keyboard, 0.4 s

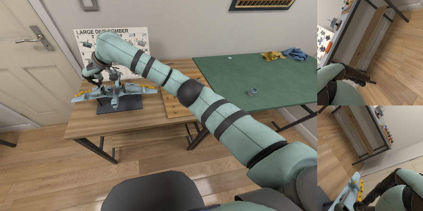R -252 330 362, -10 96 25, -99 -7 -14, 0, tips 14 32 104, 14 46 105, 5 37 53. L -558 436 -103, 5 98 -21, 100 -5 3, 81, tips 13 10 103, 18 -89 104, 3 -90 105. Base. Camera 1339, 2 80 60, 100 -3 0

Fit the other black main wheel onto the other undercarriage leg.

R> a1 f9
